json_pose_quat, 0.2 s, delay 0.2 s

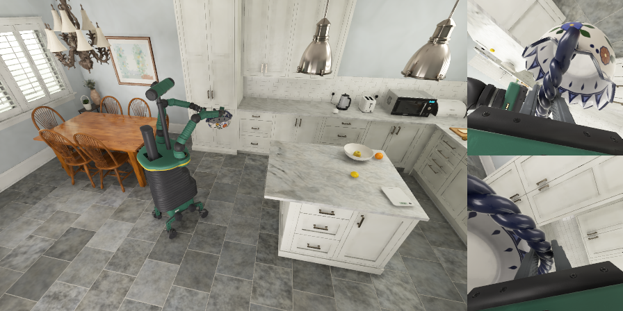R 774 -4 362, 71 66 -26, 29 7 96, 27. L 637 12 335, 69 -56 -46, 45 83 -33, 25. Base. Camera -697 -1862 1355, 54 62 -57, 75 -66 -1
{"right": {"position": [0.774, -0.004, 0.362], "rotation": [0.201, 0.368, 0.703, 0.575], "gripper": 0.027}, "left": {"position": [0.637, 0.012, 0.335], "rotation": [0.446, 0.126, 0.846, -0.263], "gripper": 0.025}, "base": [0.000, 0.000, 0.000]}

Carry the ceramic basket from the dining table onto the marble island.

{"right": {"position": [0.772, -0.004, 0.365], "rotation": [0.210, 0.360, 0.702, 0.578], "gripper": 0.000}, "left": {"position": [0.635, 0.012, 0.338], "rotation": [0.448, 0.128, 0.845, -0.262], "gripper": 0.000}, "base": [0.104, -0.083, -0.133]}
